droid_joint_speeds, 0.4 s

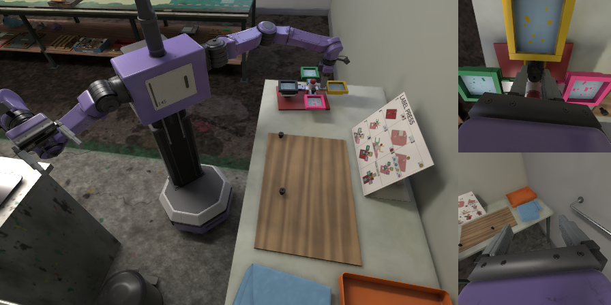R joints -15 61 -109 128 70 96 -32, 400 -413 496, 87 34 -36, 37 -93 3, 94. L joints 95 100 71 54 70 93 -31, 256 792 110, 0 0 -100, 69 -73 0, 30. Torso joints 801. Base. Camera 993 -256 986, -55 31 -77, 55 83 -5

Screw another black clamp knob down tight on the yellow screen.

[0.00, 0.00, 0.00, 0.00, 0.00, 0.00, 0.00, 0.00, 0.14, 0.03, -0.09, 0.02, -0.05, 0.01, 1.99, 0.68, 0.000, 0.000, 0.000, 0.000]
